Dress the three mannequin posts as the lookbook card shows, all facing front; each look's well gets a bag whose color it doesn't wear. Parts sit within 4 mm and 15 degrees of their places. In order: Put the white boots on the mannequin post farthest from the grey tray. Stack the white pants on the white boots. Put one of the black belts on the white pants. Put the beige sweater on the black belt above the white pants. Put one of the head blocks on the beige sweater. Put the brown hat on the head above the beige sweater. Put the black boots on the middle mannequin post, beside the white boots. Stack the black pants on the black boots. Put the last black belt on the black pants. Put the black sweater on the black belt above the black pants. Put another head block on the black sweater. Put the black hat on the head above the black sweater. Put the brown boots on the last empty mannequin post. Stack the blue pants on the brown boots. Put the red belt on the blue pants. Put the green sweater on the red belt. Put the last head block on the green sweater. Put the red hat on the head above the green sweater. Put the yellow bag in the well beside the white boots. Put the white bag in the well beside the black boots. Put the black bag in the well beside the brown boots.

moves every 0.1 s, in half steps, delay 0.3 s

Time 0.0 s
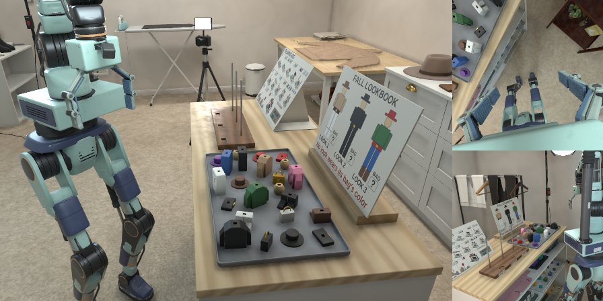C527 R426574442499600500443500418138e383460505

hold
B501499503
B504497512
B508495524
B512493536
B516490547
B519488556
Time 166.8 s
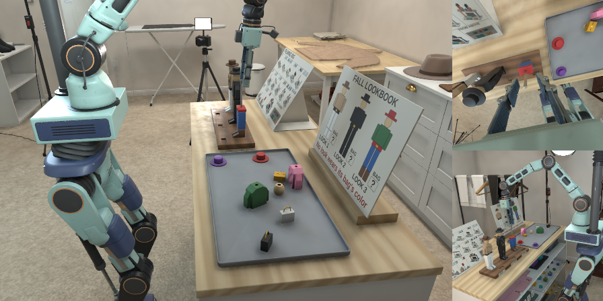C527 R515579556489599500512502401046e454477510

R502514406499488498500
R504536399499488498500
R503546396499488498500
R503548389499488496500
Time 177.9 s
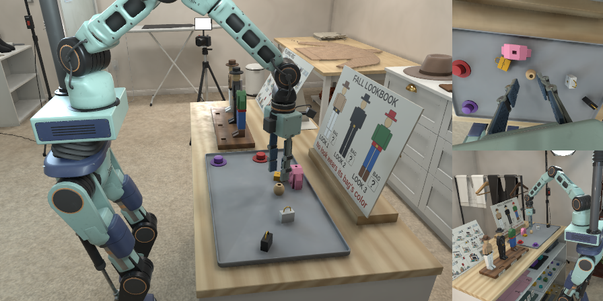C527 R535627465499600501544501410047e468501467

hold
R501502502
R501512502
R500522500
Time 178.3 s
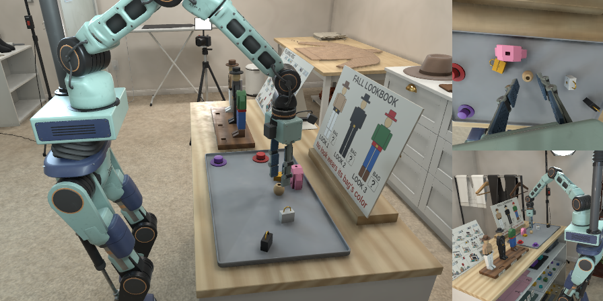C527 R535629464499600501543501410047e469501467

R500532500
R500536500
R501532502
R500522500499500498476
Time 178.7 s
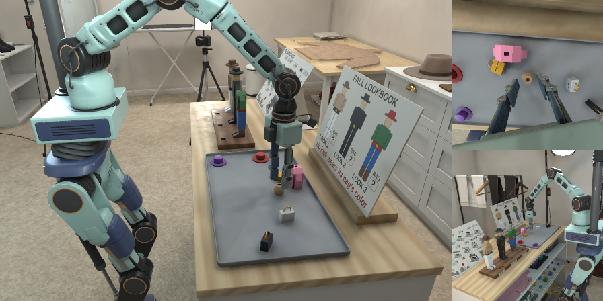C527 R535633464499600501543501410047e470504467

R502510499
hold
hold
hold
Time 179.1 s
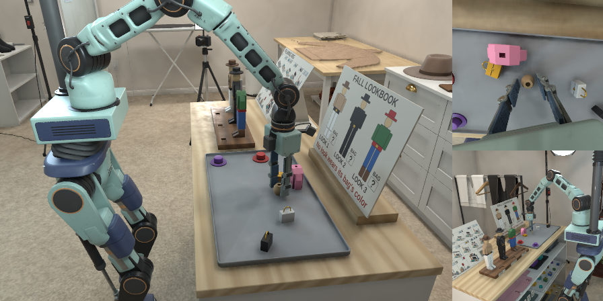C527 R535638464500600500543500410034e472507466

hold
R500498500
R500486500
R498468501
R497448503
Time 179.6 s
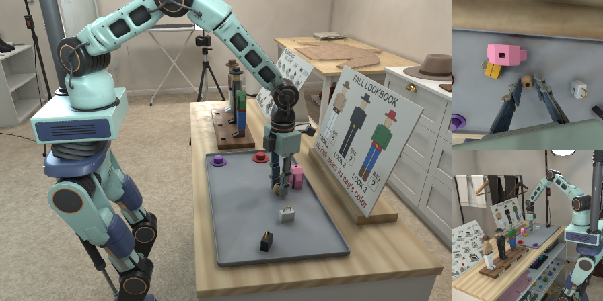C527 R535638464500600500543500410031e472507466

R497436511
R494438532501500502500
R487446557
R480448580
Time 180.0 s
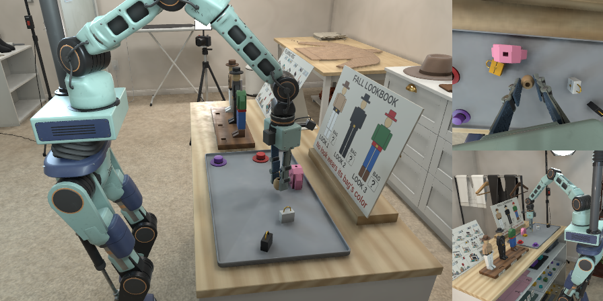C527 R535632465500600500543500410031e469502467

R475442595
R474438599
R475438601e471456546
R475440603e472460543
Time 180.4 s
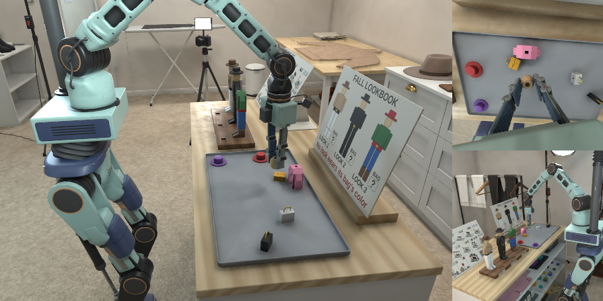C527 R532617479500600500543500410031e463489476

R475440601e473464545
R475440601e471466546
R475438601e472470543
R475438601e473474541
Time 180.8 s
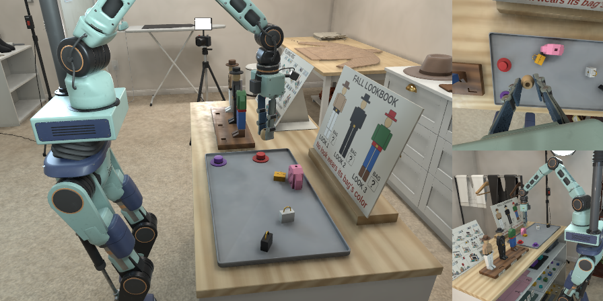C527 R526604500500600500543500410031e457480487

R474440599e475480540
R475440601e477484539
R475438603e481486538
R475440601e483490537
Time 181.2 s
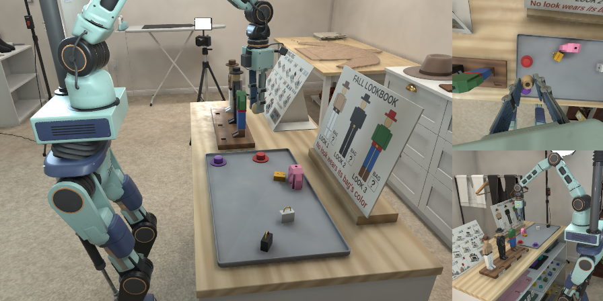C527 R522592520500600500543500410031e452475494

R475442597e486494534
R479448587e491496530
R482460571e498498526
R487484551
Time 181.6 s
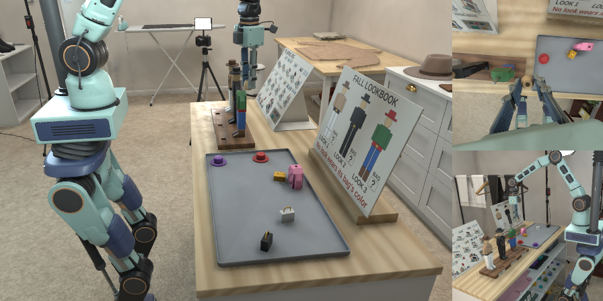C527 R516579542500600500543500410031e447471502

R492504532
R497520516
R500528506
R500520500
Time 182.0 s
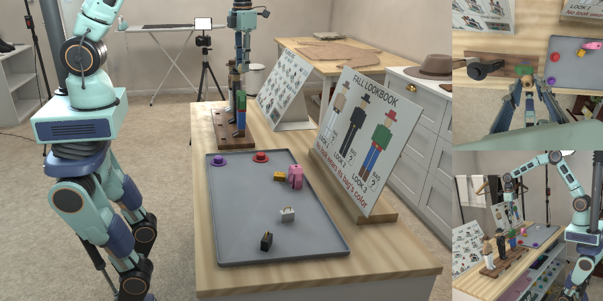C527 R512571558500600500543500410031e446471509

R500508500
hold
hold
R500506500499500498500
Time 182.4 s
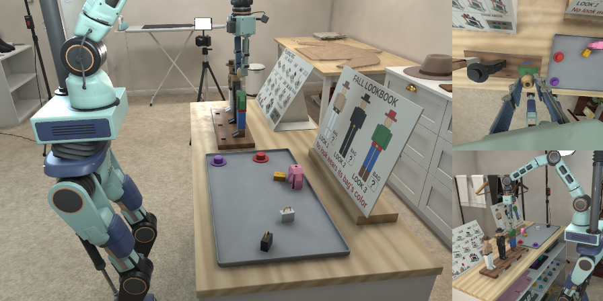C527 R512575560500600500543500410031e448472509

R501512502499500496500
R501514502499500496500
R503514501
R502522499
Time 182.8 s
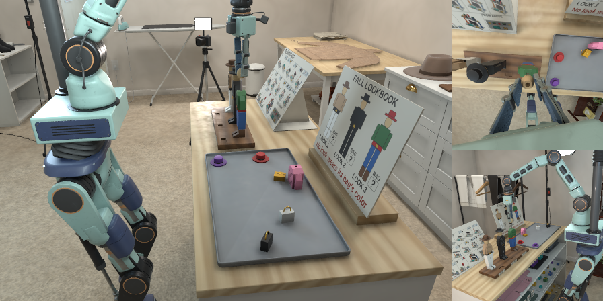C527 R512576560501600500543500410031e447472510

R500530500
R500538500
R500538500
R501532502
